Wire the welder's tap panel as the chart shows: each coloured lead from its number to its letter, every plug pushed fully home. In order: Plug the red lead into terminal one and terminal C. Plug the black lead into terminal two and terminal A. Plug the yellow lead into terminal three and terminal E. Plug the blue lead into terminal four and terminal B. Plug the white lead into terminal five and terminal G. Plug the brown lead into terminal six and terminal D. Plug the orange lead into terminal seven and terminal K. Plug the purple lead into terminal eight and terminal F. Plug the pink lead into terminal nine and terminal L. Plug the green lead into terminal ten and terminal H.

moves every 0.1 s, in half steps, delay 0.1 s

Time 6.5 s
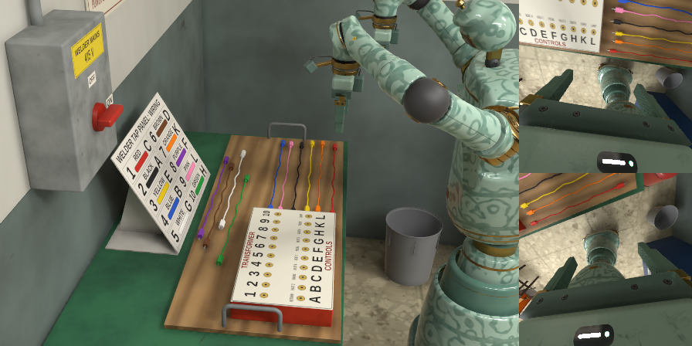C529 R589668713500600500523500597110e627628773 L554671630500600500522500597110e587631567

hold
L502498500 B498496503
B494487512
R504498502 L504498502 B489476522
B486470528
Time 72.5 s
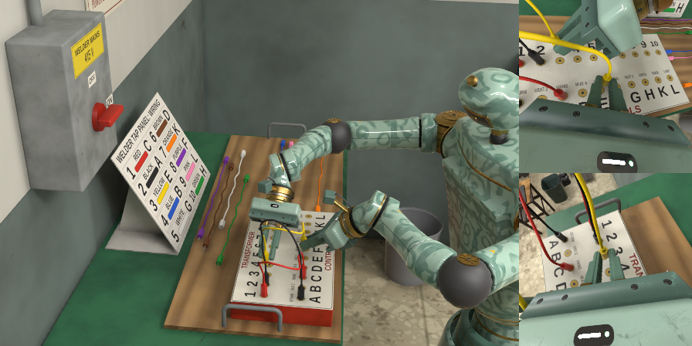C529 R506724559479569431404499527013e553695659 L529724574431563536547501588014e593683487

hold
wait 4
R507502493 L505502494
R510506487 L509508489
R507508489 L507508491
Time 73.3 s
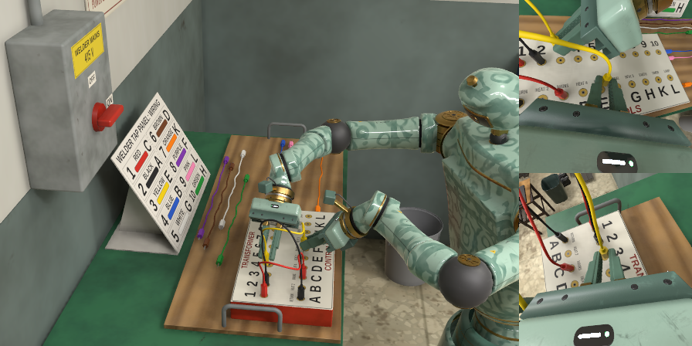C529 R506725558479569431404499527013e553696658 L530724573431563536547501588014e594684486

R504508496 L502506496
R502506502 L502506502
R500506502 L502508502
R502512500 L502512500
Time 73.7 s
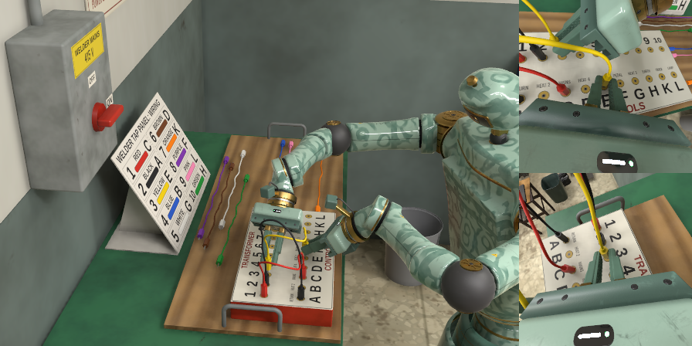C529 R507726557479569431404498527013e553696658 L530726573431563536547501588014e594685485

R502516500 L502516498
R502512500 L502512500
L500508500500500498500
L500506500
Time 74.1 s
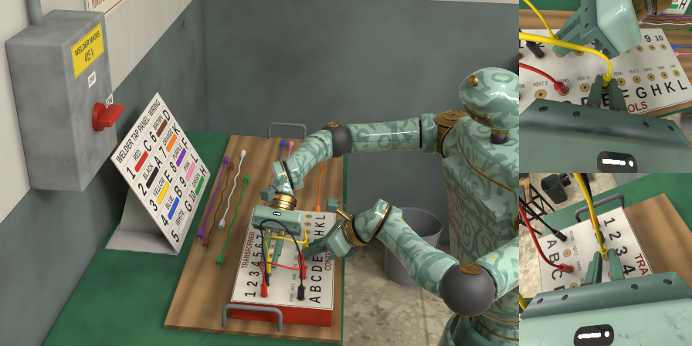C529 R507728557479569430404498527013e553698658 L530728573430562536547501589014e594687485

hold
hold
R502512500 L502512500
R502520500 L502522500
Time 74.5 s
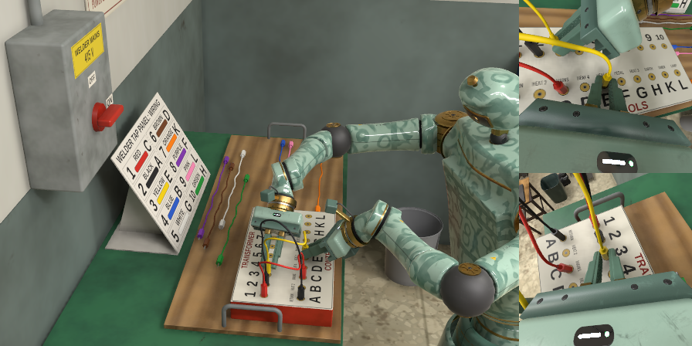C529 R507729557479569431404498527013e553698658 L530728573431563536547500588014e594687485

R502530500 L502530500e498510502
R500536498 L500536500
R500532498 L500528500
R500524500 L500526500
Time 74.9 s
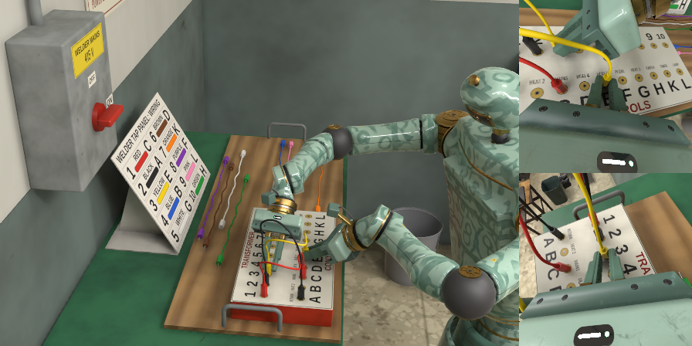C529 R507731557478567429404498528014e554700659 L530730573429560536546501589014e594689485

R500510500e496488496 L500512500
R500498500 L500498500
R500494500 L500496500
hold
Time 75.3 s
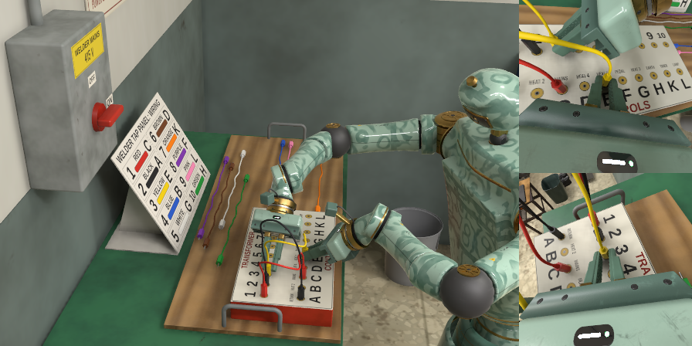C529 R507731557480569430404499527013e553699659 L530730573431563536547500588014e594688485

R502494500 L502494500
hold
hold
hold
R502498500500500500500 L502498500500500500500
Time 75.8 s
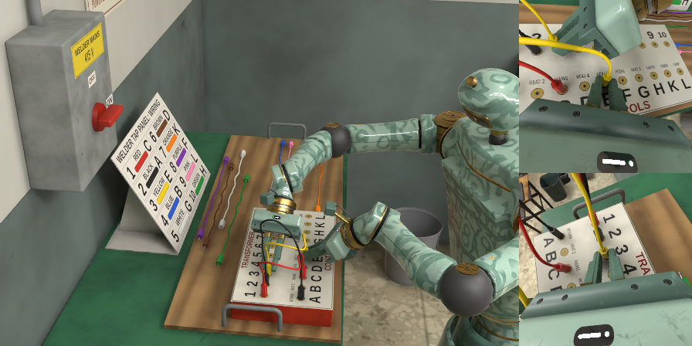C529 R507731557480570431404499527013e553698658 L530730573432564536547500588014e594687485

hold
hold
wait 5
R502498500500500500510 L502498500500500500510
R502498500500500500508 L502498500500500500508
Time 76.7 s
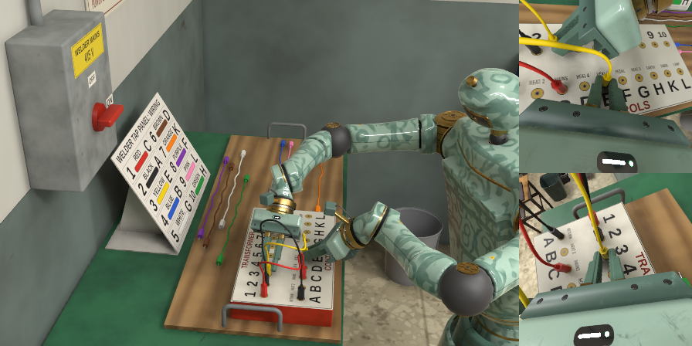C529 R507731557480570431404499527013e553698658 L530730573432564536547500588014e594687486

hold
hold
hold
hold
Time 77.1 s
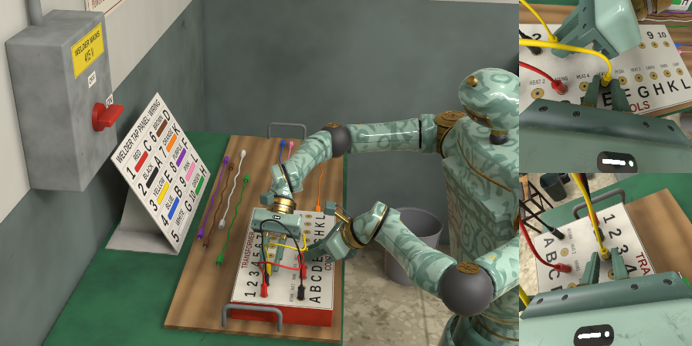C529 R507730557480570431404499527021e553698658 L530730573432564536547500588022e594687486

R502498504 L504498498
R506494515 L515494492500500502500
R511484531500500502500 L528486487
R514470554 L541470493
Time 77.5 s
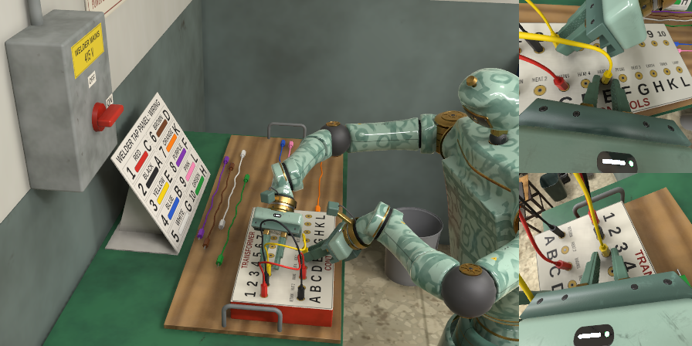C529 R508729560479570431404498527021e553697662 L533729571431563536547501588022e596686483

R514456572 L548456501
R513442578 L544444519
R510438572 L535440532
R506448555 L525452531
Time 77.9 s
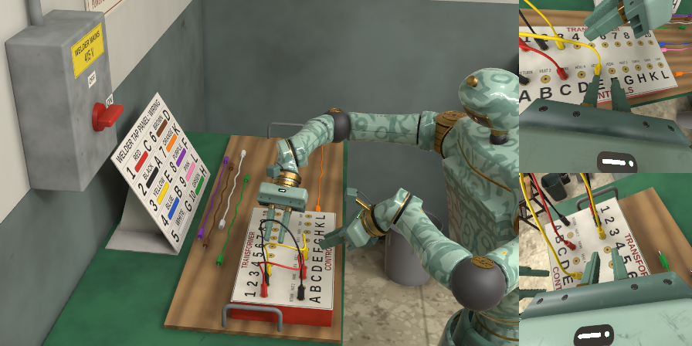C529 R510720574479569431404498528021e555694673 L541719573431563536547501588022e597681482

R504466537 L516468520
R502484516 L507482509
R501494506
hold
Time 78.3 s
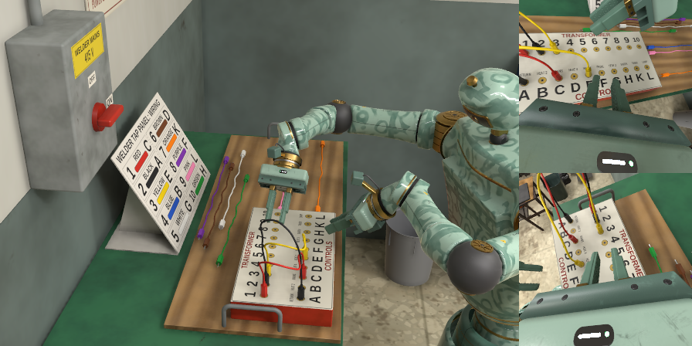C529 R511714581479569431404498527021e557690680 L544713577431563536547501588022e596675486

hold
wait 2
B500498499
B499491495
B498481489
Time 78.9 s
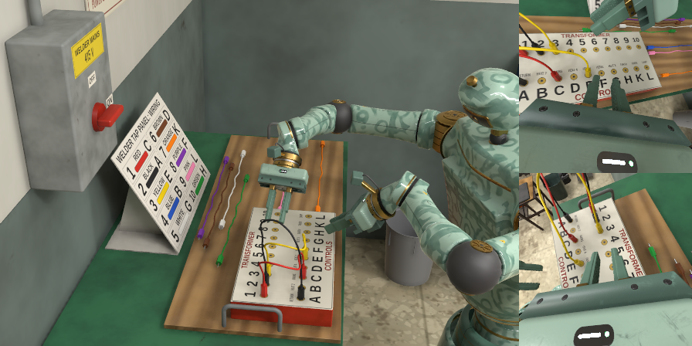C529 R511714581479570431404498527021e557690680 L544714577431563536547501588022e595675486

B496472482
B495463477
B494455473
R502498502 B493449469
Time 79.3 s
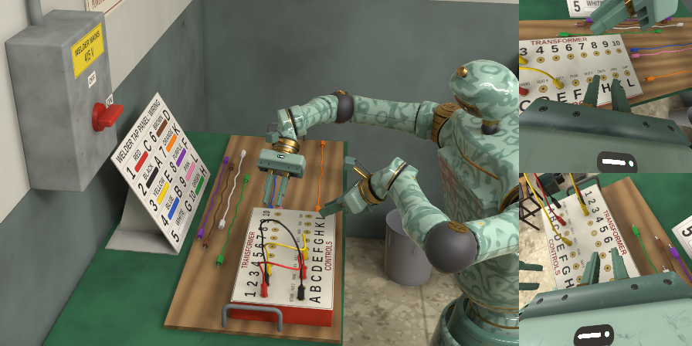C529 R509714604475570433406498533021e561690697 L542714598434563540552501585022e589675501

B492445466
B492442464
B491440463
B491440464
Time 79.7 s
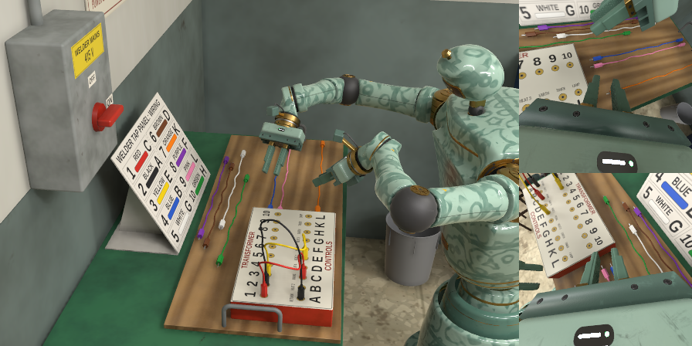C529 R510714645468570435409498542021e570690731 L542714636438563546560501580022e579675533

B492443465
B493447467
B494452471
B495460476
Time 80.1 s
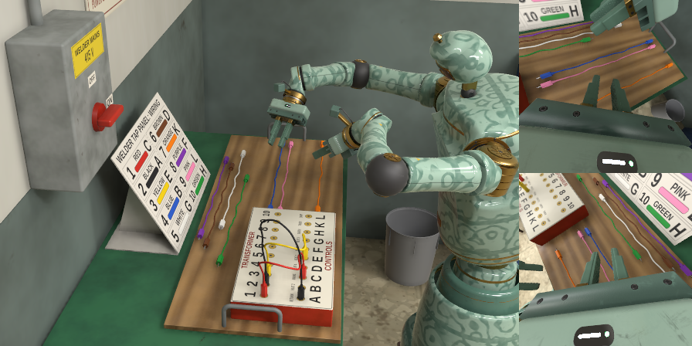C529 R514714686462569439414498551021e583690766 L545714673443563552568501573022e572675568

B495468480
B497477486
B499487492
hold
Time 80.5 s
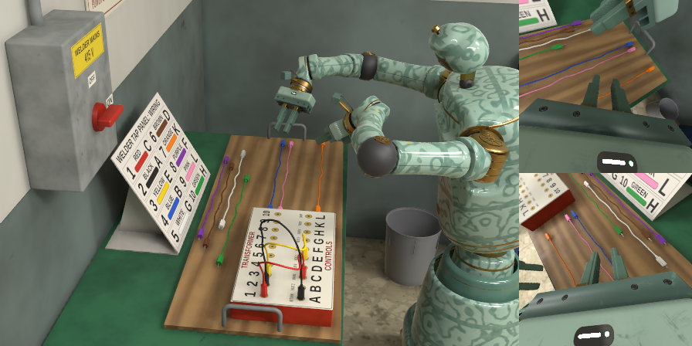C529 R518713707459569441417498556021e593690785 L549713693446563555572501569022e569675589

hold
hold
hold
hold
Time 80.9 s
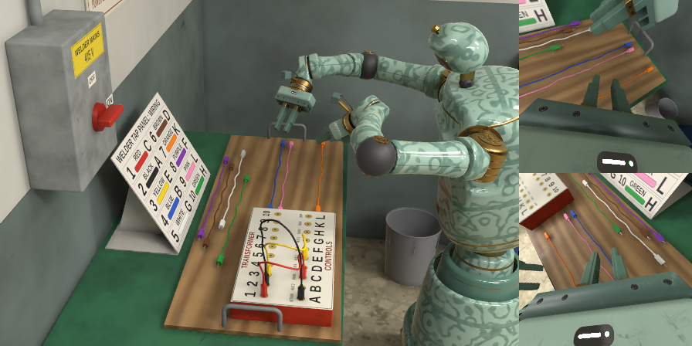C529 R518714707459569441417498556021e594690787 L549714693446563555572501569022e569675591

hold
R502500502504498498530 L497500494496502498530
R503502508510498497500 L493502489490504497500
R504506517519496496500 L484506478481508494500
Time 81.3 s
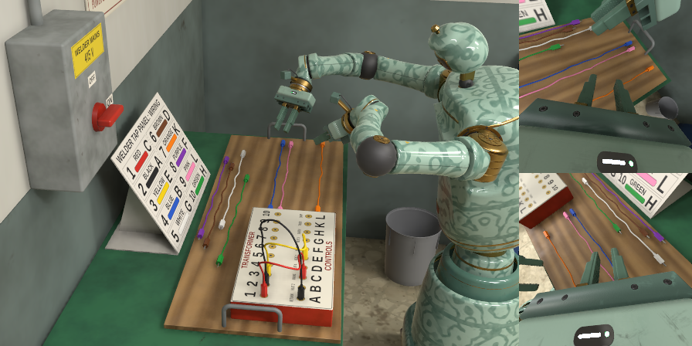C529 R518714708460571442417498555021e593690787 L548714692447565555573501569048e569675590

R503508525525494493500 L477510471473512489500
R503510529529492491500 L474510467471514487500
R503512530531490491500 L472512463469514486500
R505512529533490492500 L472512461467514486500
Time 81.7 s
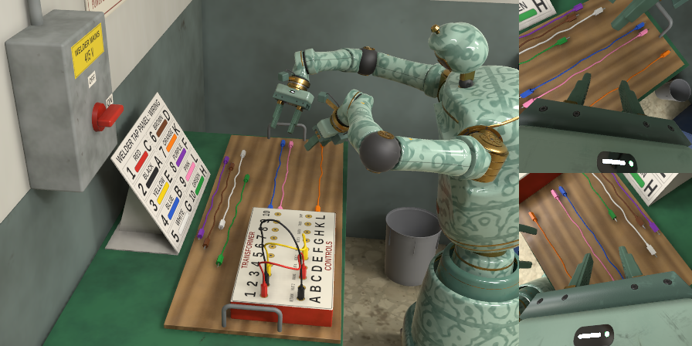C529 R519716713466583455414492550052e592685784 L543716686457578545579508561052e571671589

R505510529533492490500 L472512463465514486500
R505510529533492490500 L472510463465514486500
R505512531533490492500 L472512463465516486500
R505512531533490492500 L472512463467516488500
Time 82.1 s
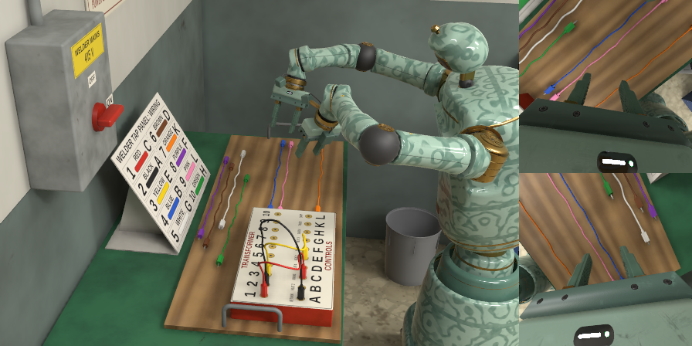C529 R520719720476594477409486540051e589679778 L536719677472593525587513547052e570668593

R505510531533492490500 L472510463467514488500
R505510531533492490500 L472510463465514488500
R505512529533492490500 L470512462465514488500
R505518529533492490500 L470518462467516488500
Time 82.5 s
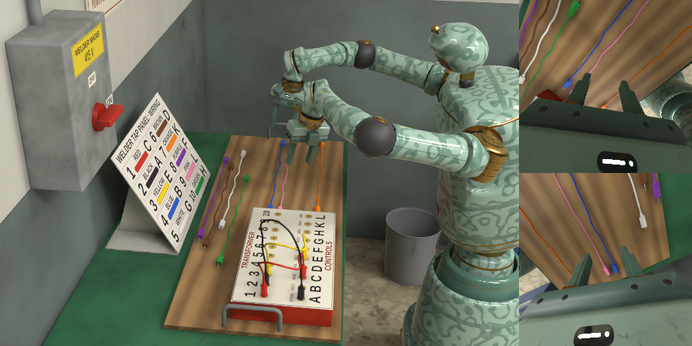C529 R520721726483598496406485532051e587676773 L530721670482598507593515535052e569666598

R505520529534494488500 L470520462467518488500
R505522531534494486500 L470524462467518490500
R505524531532494486500 L470524462469520490500
R505526529532494486500 L470526462469520490500
